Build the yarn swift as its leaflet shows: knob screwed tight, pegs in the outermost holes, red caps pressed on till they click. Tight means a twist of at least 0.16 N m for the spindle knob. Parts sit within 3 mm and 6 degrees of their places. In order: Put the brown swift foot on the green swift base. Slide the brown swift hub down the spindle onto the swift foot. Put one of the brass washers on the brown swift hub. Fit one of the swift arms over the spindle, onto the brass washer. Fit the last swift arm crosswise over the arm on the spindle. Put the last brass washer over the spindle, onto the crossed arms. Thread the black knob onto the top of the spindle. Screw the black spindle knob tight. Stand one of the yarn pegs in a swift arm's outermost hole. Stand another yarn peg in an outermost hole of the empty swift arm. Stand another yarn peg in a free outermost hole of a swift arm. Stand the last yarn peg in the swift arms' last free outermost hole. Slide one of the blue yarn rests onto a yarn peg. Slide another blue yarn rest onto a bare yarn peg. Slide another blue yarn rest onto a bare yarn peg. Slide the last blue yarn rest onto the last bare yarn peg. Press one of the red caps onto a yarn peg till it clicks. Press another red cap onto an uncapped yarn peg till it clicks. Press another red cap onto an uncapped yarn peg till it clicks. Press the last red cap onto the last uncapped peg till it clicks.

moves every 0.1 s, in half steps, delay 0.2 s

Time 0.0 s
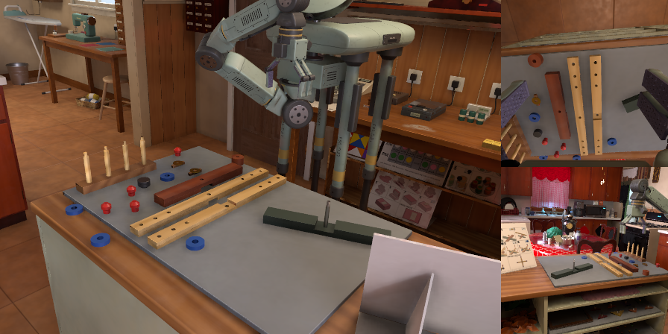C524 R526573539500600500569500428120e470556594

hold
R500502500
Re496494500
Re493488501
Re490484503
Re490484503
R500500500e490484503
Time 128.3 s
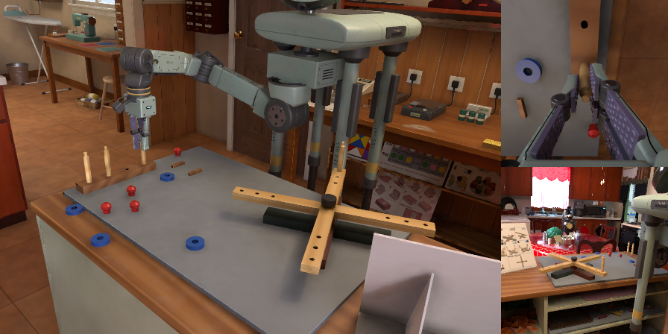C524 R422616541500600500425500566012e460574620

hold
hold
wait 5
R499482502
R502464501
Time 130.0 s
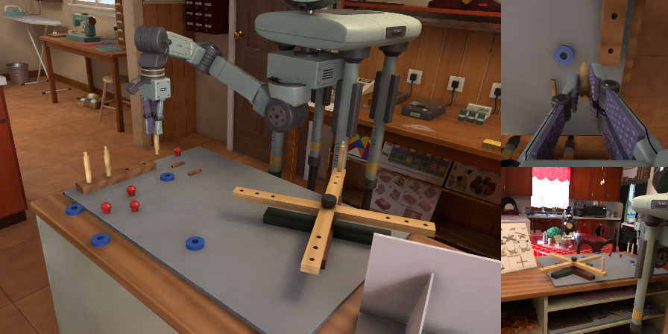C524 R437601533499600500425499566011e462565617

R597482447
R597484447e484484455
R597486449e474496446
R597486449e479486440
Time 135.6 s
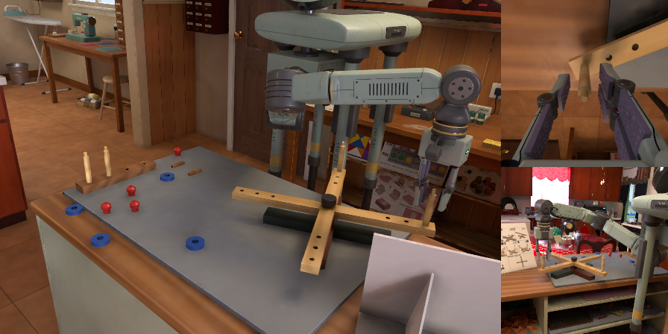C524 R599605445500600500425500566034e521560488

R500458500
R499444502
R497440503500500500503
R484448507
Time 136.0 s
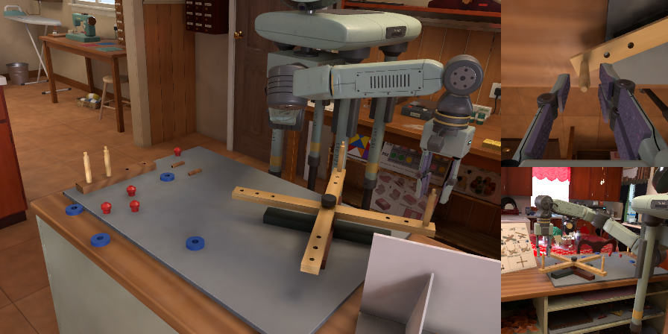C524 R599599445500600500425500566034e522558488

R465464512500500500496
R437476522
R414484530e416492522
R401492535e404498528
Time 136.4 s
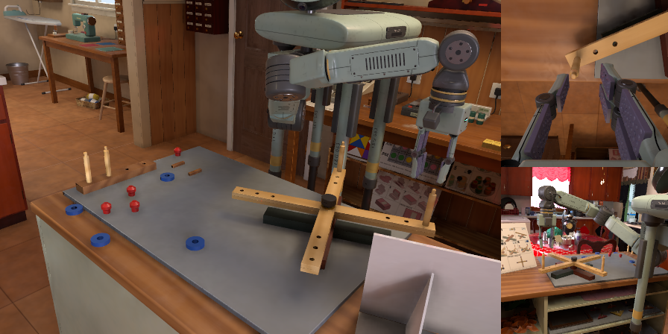C524 R594589447500600499425501566035e521554491

R395500539502500501500e399500537
R393504541e399504541
R393506541
R394506539
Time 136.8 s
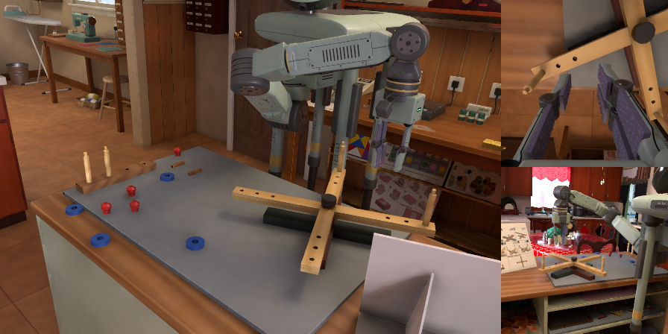C524 R572587455500600499425501566032e500552498

R394506539
R394506539
R396506538e425526558
R394508539e427532563
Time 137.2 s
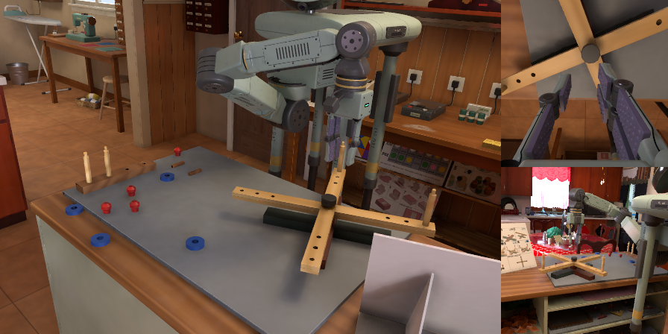C524 R549588464501600499425501566032e479554510

R394508539e434530566
R391506540e437526576
R396506538e449504589
R394506539e453504595
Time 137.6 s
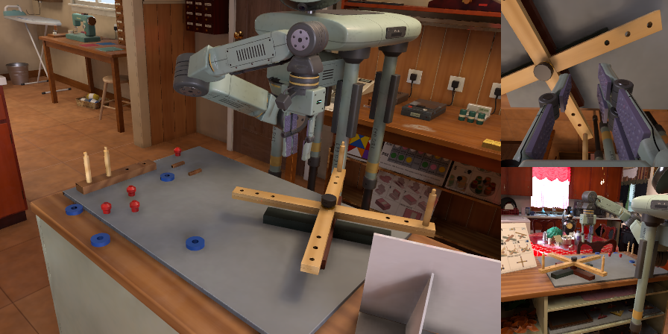C524 R526590472501600499425501566032e462561524

R395506539e461504596
R396506538e470502596
R394506539e479496599
R396506538e486498594
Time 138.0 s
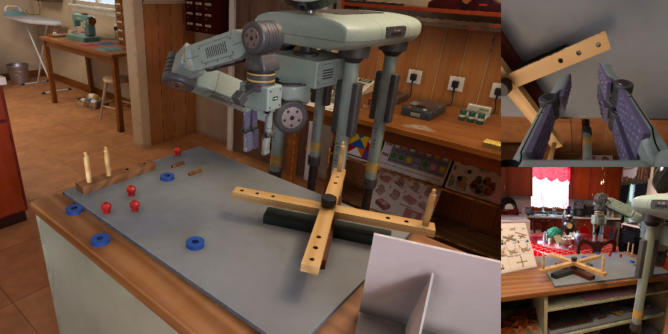C524 R503591481501600499425501566032e452563545

R394506539e489506584
R396506538e497500581
R394506539e500502575
R398504538e505498567
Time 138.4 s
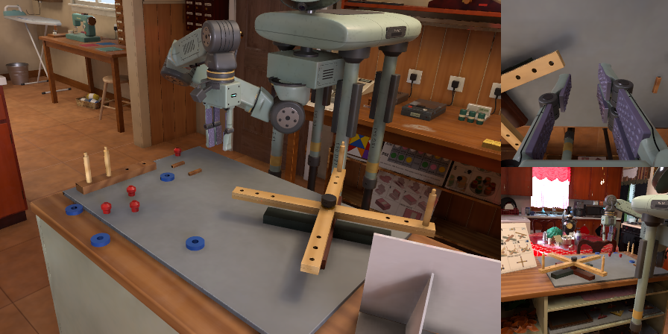C524 R480592489501600500425501566032e448563565

R398506538e509494562
R396506538e505504552
R394506537e508500544
R396506538e512490539
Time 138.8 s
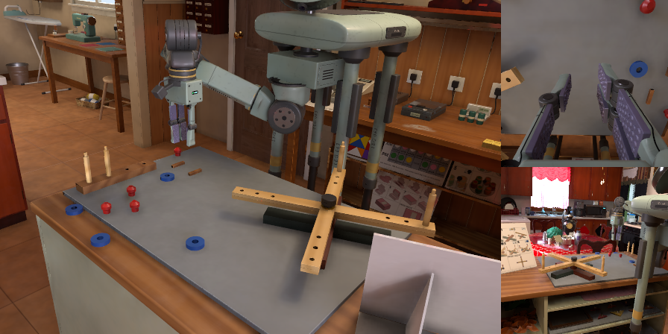C524 R457594498501600500425501566032e449563581

R395506539e507498531
R399506537
R397508536
R396510538
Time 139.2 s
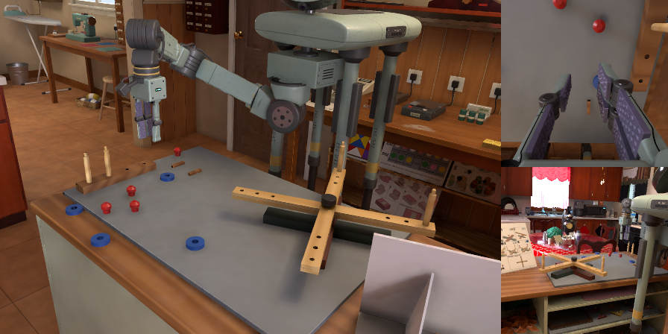C524 R434595507501600500425501566032e450563590

R396512538
R407518533e499502497
R423524525e503492497
R448524516e503496499
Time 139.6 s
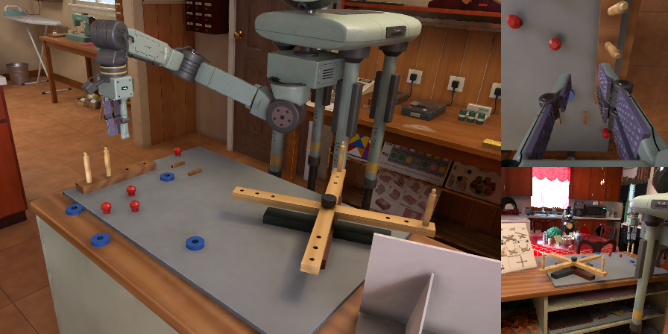C524 R412597515501600500425501566032e449567591

R475520507
R491512501
R498504499
hold
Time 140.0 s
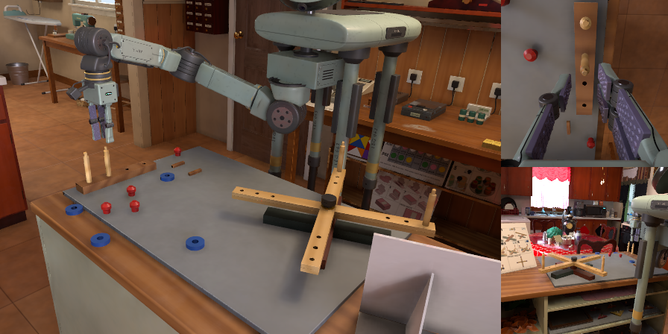C524 R402602519501600500425501566032e449567591

hold
R498512499
R498526499
R500544500
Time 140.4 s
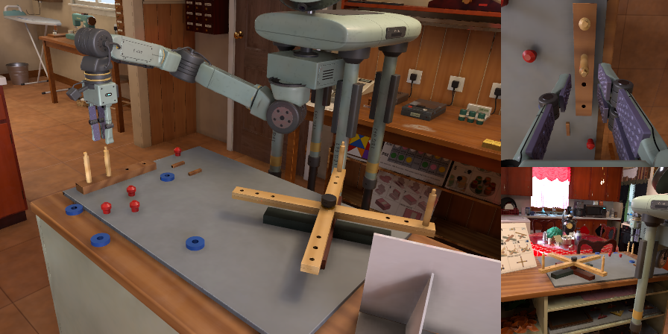C524 R402603518500600500425500566032e449567591

R503552499
R501544498
R500532500
R500522500
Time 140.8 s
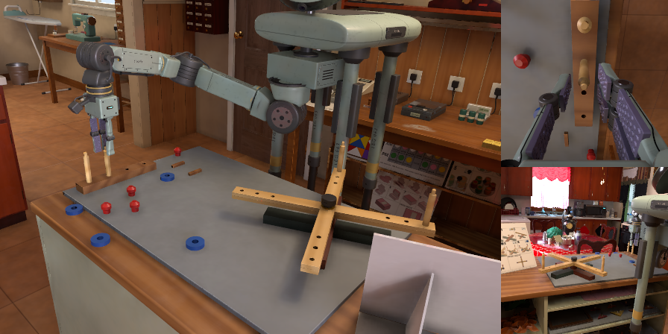C524 R402612518500600500425500566032e448571593

R500512500
hold
R500502500
R500500500500500500468
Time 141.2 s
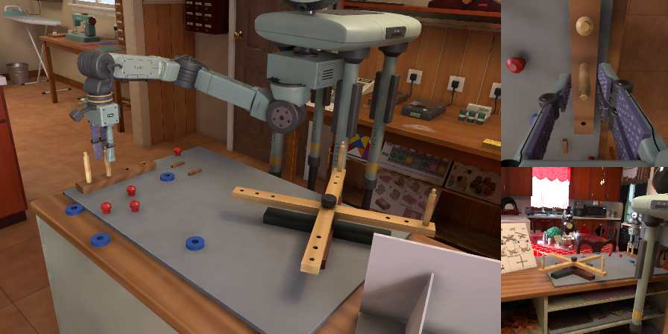C524 R402616518500600500425500566032e448573594

hold
hold
hold
hold
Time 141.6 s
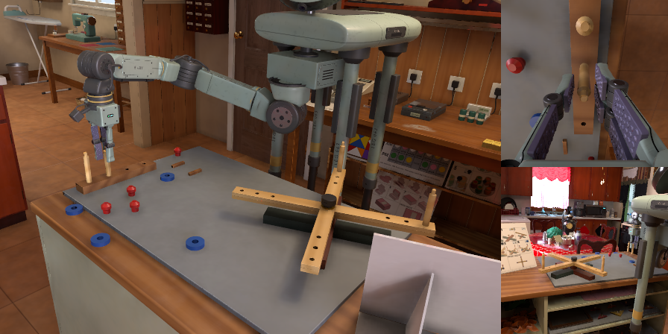C524 R402616518500600500425500566021e448574594

hold
hold
hold
R500484500
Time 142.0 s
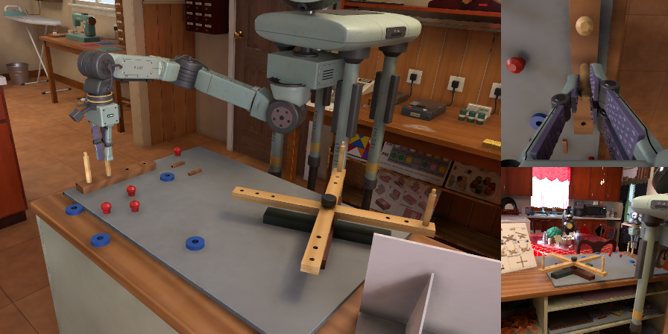C524 R402616518500600500425500566012e448573594

R502466501
R507456499
R516456493
R535462484
